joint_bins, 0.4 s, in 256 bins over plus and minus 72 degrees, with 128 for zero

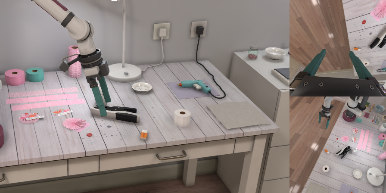R joints 6 16 111 -10 41 -15, 423 -39 196, 30 -2 -95, 4 100 -1, 80. Camera 544 -1331 889, 0 89 -45, 100 3 5

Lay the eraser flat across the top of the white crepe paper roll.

110 138 133 105 92 186 255
